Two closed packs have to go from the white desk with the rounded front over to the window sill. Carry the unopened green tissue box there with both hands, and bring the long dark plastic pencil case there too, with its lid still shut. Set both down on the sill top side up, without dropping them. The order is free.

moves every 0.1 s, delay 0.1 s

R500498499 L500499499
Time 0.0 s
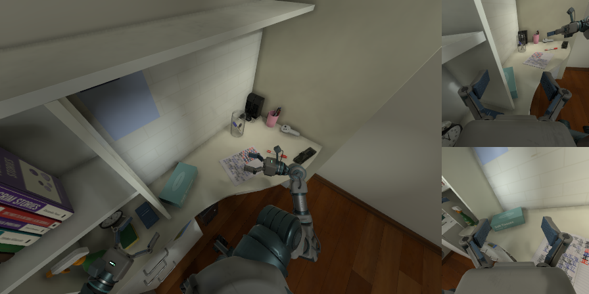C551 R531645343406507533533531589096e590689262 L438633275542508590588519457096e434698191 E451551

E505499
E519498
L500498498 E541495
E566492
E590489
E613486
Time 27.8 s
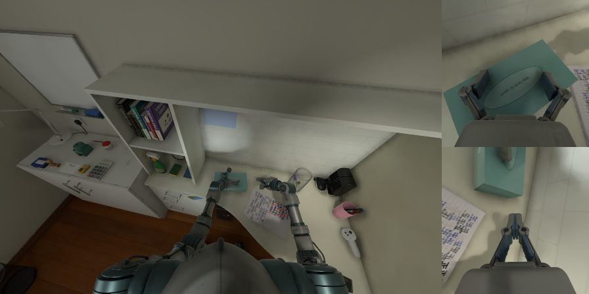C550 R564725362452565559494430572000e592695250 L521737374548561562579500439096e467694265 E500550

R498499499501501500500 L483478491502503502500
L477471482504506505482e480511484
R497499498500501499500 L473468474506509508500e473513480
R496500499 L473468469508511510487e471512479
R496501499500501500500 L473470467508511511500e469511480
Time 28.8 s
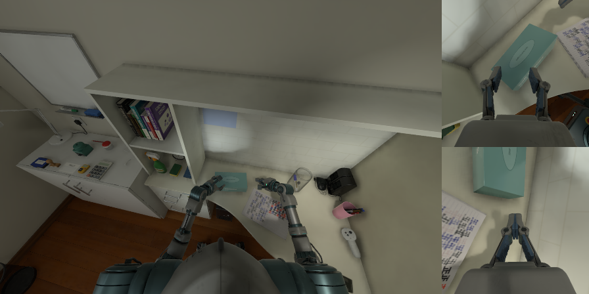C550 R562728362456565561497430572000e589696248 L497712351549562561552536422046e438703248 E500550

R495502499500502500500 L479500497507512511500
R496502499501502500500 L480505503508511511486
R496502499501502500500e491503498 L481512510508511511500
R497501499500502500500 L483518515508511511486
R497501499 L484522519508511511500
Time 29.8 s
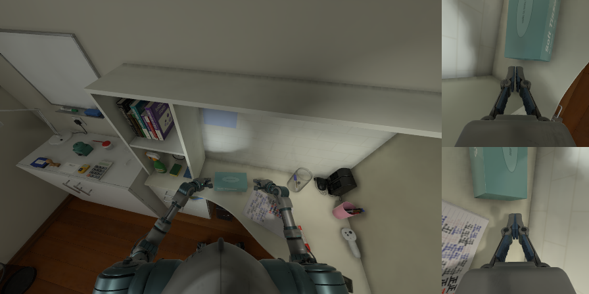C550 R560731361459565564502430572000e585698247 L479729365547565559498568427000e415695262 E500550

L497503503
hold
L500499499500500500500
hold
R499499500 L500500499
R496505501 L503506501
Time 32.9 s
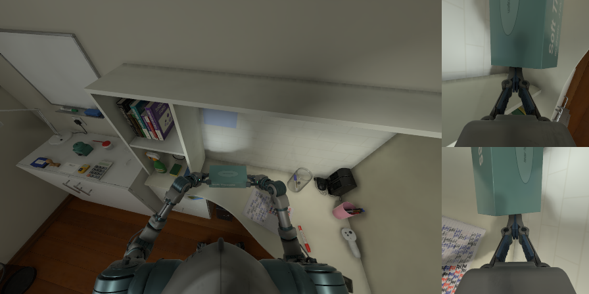C550 R543697352459565563500430572000e580699250 L478697357546565560495569428000e410692264 E500550

R485454486e497496521 L491454484
R485455486500498501500e496495524 L491455484500500500500
R485455486e495493528 L491455484
R485457487500498501500e502490530 L491458484500500499500
R488466490e512487526 L493466487
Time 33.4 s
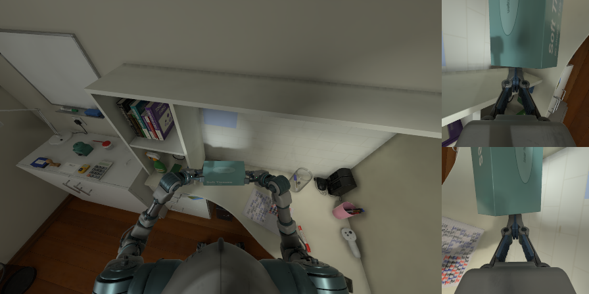C550 R536673346458565563499430572000e579696263 L471674349545565561496570428000e405687270 E500550

R491476492e516487519 L497476491
R495487495e510492511 L500487495
hold
hold
hold
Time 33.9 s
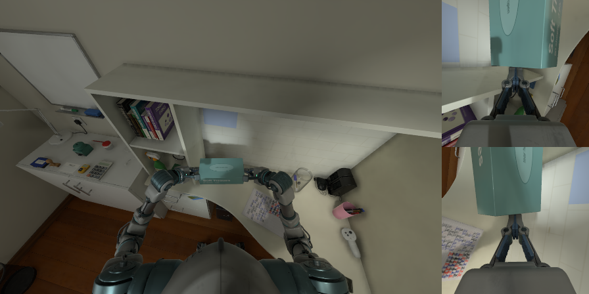C550 R534665343457565562499430572000e584692268 L469666347545565561497569428000e404685273 E500550

B499502502
R498498498 B496509510
B492519520
R493497497501499500500 B488530530
B484539540
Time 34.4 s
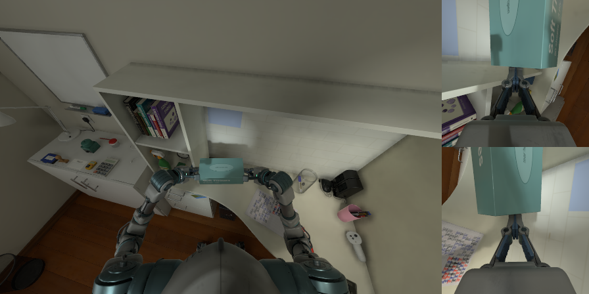C550 R531666343456565562499430572000e579692268 L467666347544566561496569428000e398685272 E500550

B480546548
B476552555
B474556560
B472559564
B472560566
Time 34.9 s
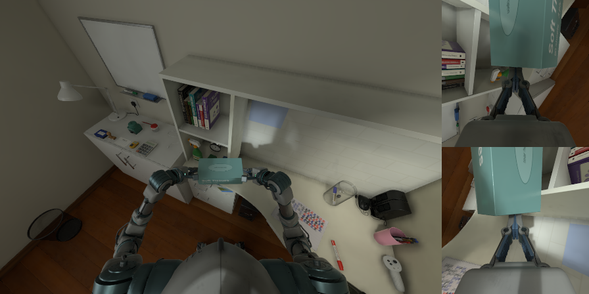C551 R533665343457565563498430572000e583692268 L468666346545565561497569428000e402685271 E500550

B472560565
B473558563
B474555559
B477549553
B481543546
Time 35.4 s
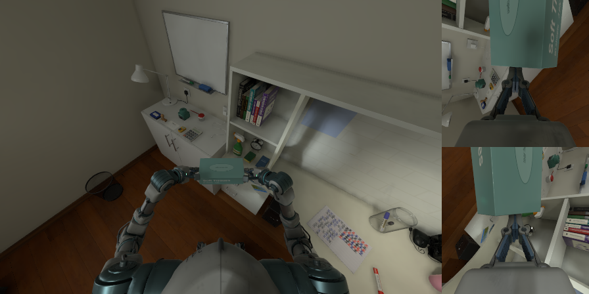C550 R535665343458565563498430571000e587692268 L470666347546565561497569428000e406685273 E500550

B485535538
B488527529
B493517518
hold
hold
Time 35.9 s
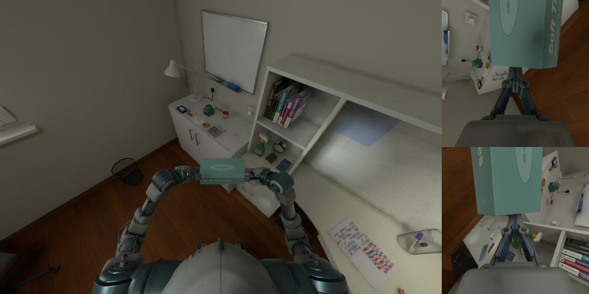C550 R537665344458565563498430571000e589692268 L472666347545565561497570428000e409685275 E500550

hold
hold
hold
L498498497
hold
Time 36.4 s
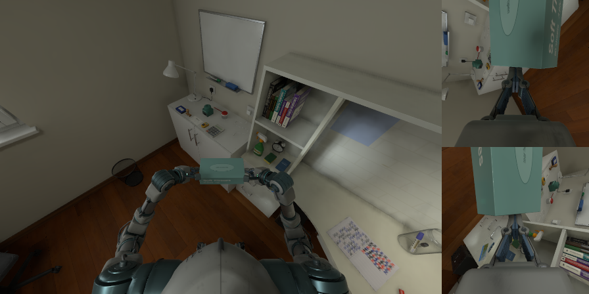C550 R534665343457565563499430571000e583692268 L469666347545565561497569428000e403685273 E500550

hold
hold
hold
B500500500
B501502501
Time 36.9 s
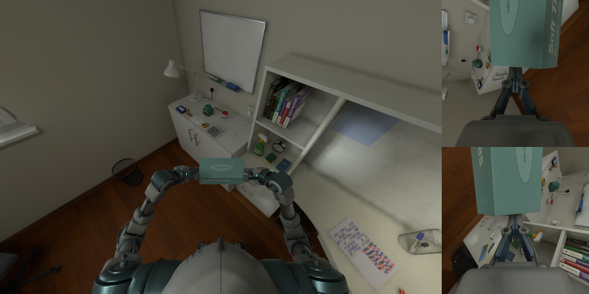C550 R534665343457565563498430571000e584692268 L469666347545565561497569428000e404685273 E500550

B503504502
B506508503
B509511505
B511515506
B513517508
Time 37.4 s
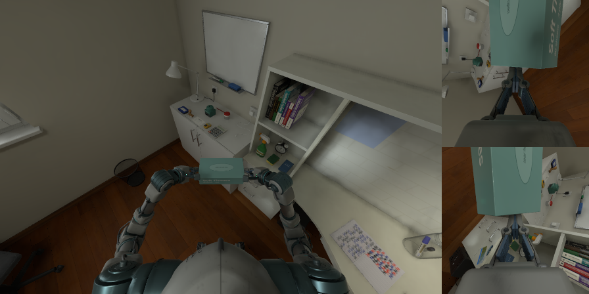C550 R533665344457565563499430571000e582692268 L468666347545565561496569428000e402685273 E500550

B515521509
B517523510
B520526511
B522529513
B524532515
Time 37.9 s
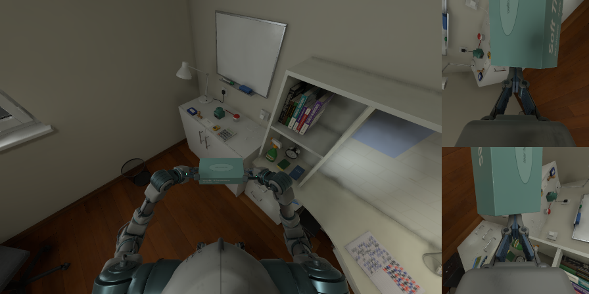C550 R533665344457565563499430571000e583692269 L468666347545565561497569428000e402685273 E500550

B525535516
B528538516
B530541517
B531542519
B533545520
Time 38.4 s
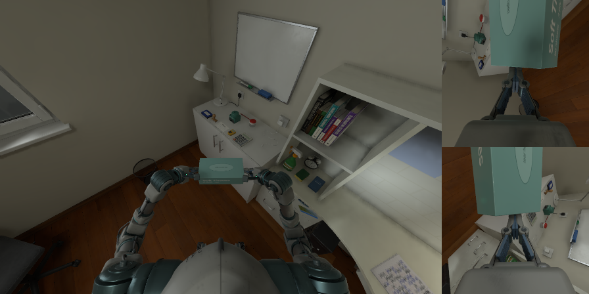C550 R533665343457565563498430571000e583692268 L468666347545565561497569428000e402685273 E500550

B535547521
B536549522
B537551523
B538553523
B540555524
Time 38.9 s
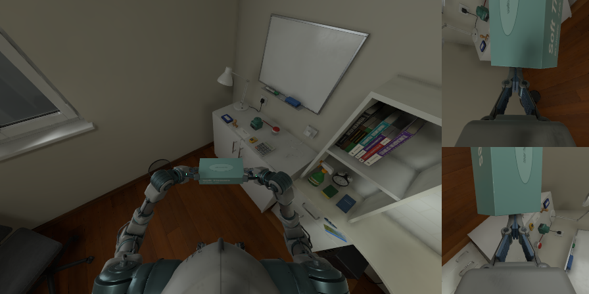C550 R533665343457565563498430571000e583692268 L468666347545565561497569428000e402685273 E500550

B541556524
B542557525
B542559526
B543560526
B543560526
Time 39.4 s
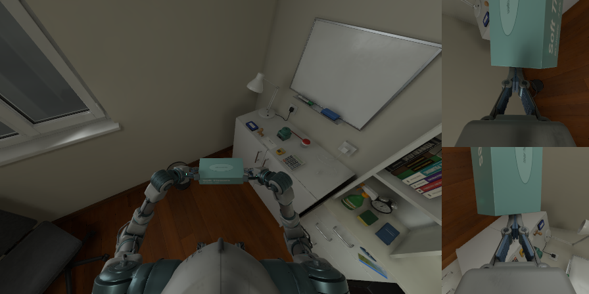C550 R533665343457565563498430571000e583692268 L469666347545565561497569428000e402685273 E500550

B544561527
B545562527
B545562527
B544562527
B544561527
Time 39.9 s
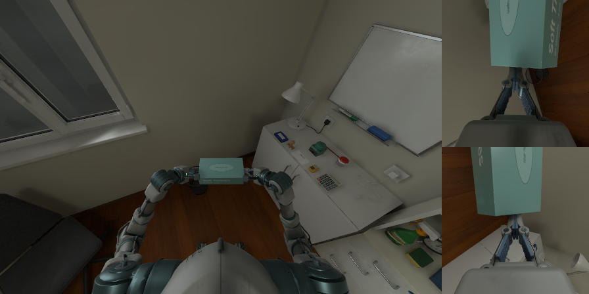C551 R534666343457565563498430572000e584692267 L469666347545565561497569428000e403685272 E500550

B545562527
B544561527
B543560527
B543559526
B543559526
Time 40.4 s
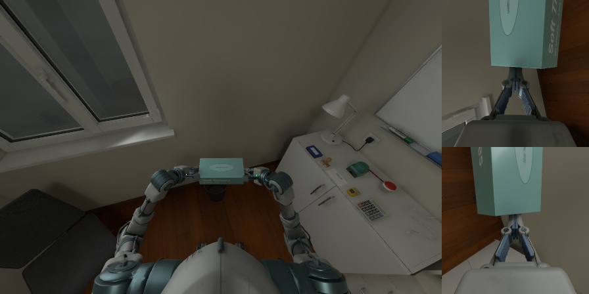C550 R534665343457565563498430571000e584692268 L469666347545565561497569428000e403685273 E500550

B542558525
B541556525
B540555524
B538553523
B537552523
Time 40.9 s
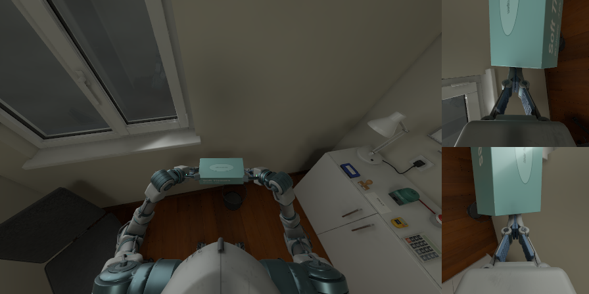C551 R534665343457565563498430572000e584692267 L469666347545565561497569428000e404685272 E500550

B536550522
B535548521
B533545520
B532543519
B530540518
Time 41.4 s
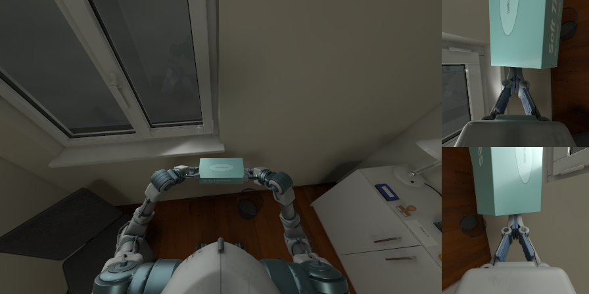C551 R534665343457565563498430572000e585692268 L470666347545565561497569428000e404685272 E500550

B529539517
B526536516
B524533514
B522530513
B520527512
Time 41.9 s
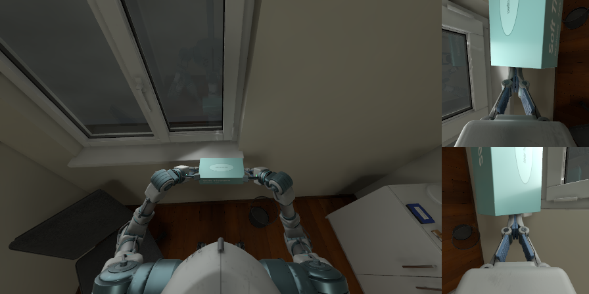C550 R534665343457565563498430571000e585692268 L470666347545565561497569428000e405685273 E500550

B518524511
B516521510
B514518508
B511515507
B509512505
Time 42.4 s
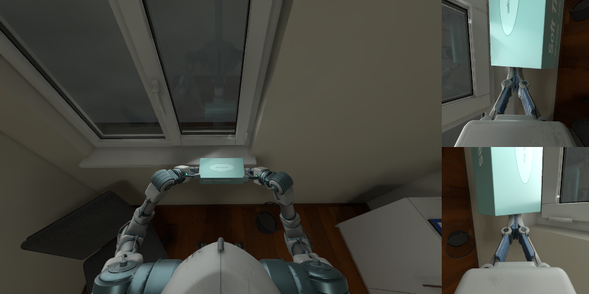C550 R535665343457565563498430572000e585692267 L470666347545565561497569428000e405685273 E500550

B507509504
B504506502
hold
hold
hold
